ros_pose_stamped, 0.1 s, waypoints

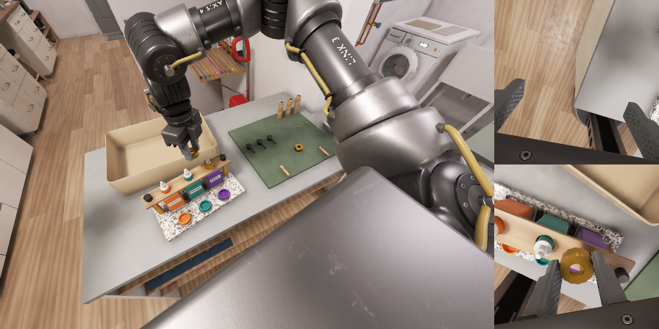R 500 -105 197, 0 0 -100, 62 -78 0, 34. L 523 357 268, 0 0 -100, 0 -100 0, 110. Base. Head -34 53. Camera 112 -42 604, 50 -34 -80, -56 -83 0
right_pose: {position: {x: 0.5001, y: -0.1052, z: 0.1972}, orientation: {x: -0.945, y: -0.328, z: 0.001, w: 0.001}}
right_gripper: {position: 0.0337}
left_pose: {position: {x: 0.5228, y: 0.3569, z: 0.2680}, orientation: {x: -1.000, y: 0.000, z: 0.000, w: 0.000}}
left_gripper: {position: 0.1100}
base: {forward: 0.0000, left: 0.0000, turn_left: 0.000}
head: {pan: -0.596, tilt: 0.922}

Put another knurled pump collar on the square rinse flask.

right_pose: {position: {x: 0.4807, y: -0.0711, z: 0.2031}, orientation: {x: -0.920, y: -0.392, z: 0.002, w: 0.001}}
right_gripper: {position: 0.0238}
left_pose: {position: {x: 0.5223, y: 0.3569, z: 0.2672}, orientation: {x: -1.000, y: 0.000, z: 0.000, w: 0.000}}
head: {pan: -0.584, tilt: 0.918}
